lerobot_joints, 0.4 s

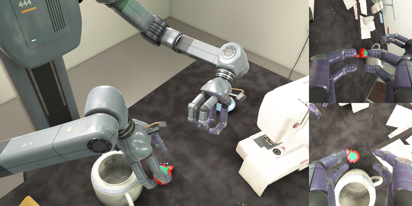R joints 42 36 -42 104 -124 83 -94, 626 -20 141, 31 32 -89, 76 -65 3, 73, tips 22 -46 176, 22 46 176, -22 46 176, -22 -46 176. L joints 16 38 -9 88 -89 79 -94, 640 170 135, 20 -80 -56, -25 -60 76, 25, tips 22 26 156, 22 -18 156, -22 -18 156, -22 18 156. Torso joints 587. Camera 905 -328 802, -49 51 -71, 73 69 0
{"right_j1.pos": 42.2, "right_j2.pos": 35.8, "right_j3.pos": -42.4, "right_j4.pos": 103.6, "right_j5.pos": -124.5, "right_j6.pos": 83.1, "right_j7.pos": -94.1, "right_grip.pos": 49, "right_thumb_x.pos": 22.1, "right_thumb_y.pos": -46.4, "right_thumb_z.pos": 175.7, "right_index_x.pos": 22.1, "right_index_y.pos": 46.2, "right_index_z.pos": 176.2, "right_middle_x.pos": -22.1, "right_middle_y.pos": 46.2, "right_middle_z.pos": 176.2, "right_ring_x.pos": -22.1, "right_ring_y.pos": -46.2, "right_ring_z.pos": 176.2, "left_j1.pos": 15.6, "left_j2.pos": 37.5, "left_j3.pos": -8.7, "left_j4.pos": 88.0, "left_j5.pos": -88.9, "left_j6.pos": 78.7, "left_j7.pos": -94.4, "left_grip.pos": 16, "left_thumb_x.pos": 22.1, "left_thumb_y.pos": 25.7, "left_thumb_z.pos": 156.0, "left_index_x.pos": 22.1, "left_index_y.pos": -18.3, "left_index_z.pos": 156.0, "left_middle_x.pos": -22.1, "left_middle_y.pos": -18.3, "left_middle_z.pos": 156.0, "left_ring_x.pos": -22.1, "left_ring_y.pos": 18.2, "left_ring_z.pos": 156.0, "t1.pos": 586.5}

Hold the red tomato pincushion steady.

{"right_j1.pos": 46.0, "right_j2.pos": 29.1, "right_j3.pos": -49.0, "right_j4.pos": 97.0, "right_j5.pos": -127.7, "right_j6.pos": 90.6, "right_j7.pos": -93.8, "right_grip.pos": 49, "right_thumb_x.pos": 22.1, "right_thumb_y.pos": -46.7, "right_thumb_z.pos": 176.1, "right_index_x.pos": 22.1, "right_index_y.pos": 46.8, "right_index_z.pos": 176.2, "right_middle_x.pos": -22.1, "right_middle_y.pos": 46.7, "right_middle_z.pos": 176.2, "right_ring_x.pos": -22.1, "right_ring_y.pos": -46.7, "right_ring_z.pos": 176.2, "left_j1.pos": 22.0, "left_j2.pos": 32.7, "left_j3.pos": -17.8, "left_j4.pos": 82.1, "left_j5.pos": -92.5, "left_j6.pos": 79.7, "left_j7.pos": -88.6, "left_grip.pos": 10, "left_thumb_x.pos": 22.1, "left_thumb_y.pos": 18.2, "left_thumb_z.pos": 156.1, "left_index_x.pos": 22.1, "left_index_y.pos": -16.0, "left_index_z.pos": 155.4, "left_middle_x.pos": -22.1, "left_middle_y.pos": -16.0, "left_middle_z.pos": 155.4, "left_ring_x.pos": -22.1, "left_ring_y.pos": 15.7, "left_ring_z.pos": 155.5, "t1.pos": 587.0}
